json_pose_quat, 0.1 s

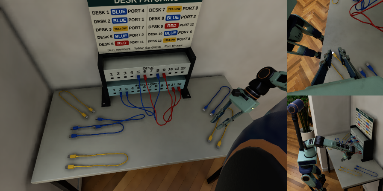R 417 -105 128, -25 51 -83, 89 45 1, 27. Base. Camera -2 252 820, 64 -1 -77, 1 -100 2
{"arm": {"position": [0.417, -0.105, 0.128], "rotation": [0.250, -0.501, -0.814, -0.157], "gripper": 0.027}, "base": [0.000, 0.000, 0.000]}

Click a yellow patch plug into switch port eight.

{"arm": {"position": [0.401, -0.122, 0.116], "rotation": [0.251, -0.433, -0.856, -0.130]}}
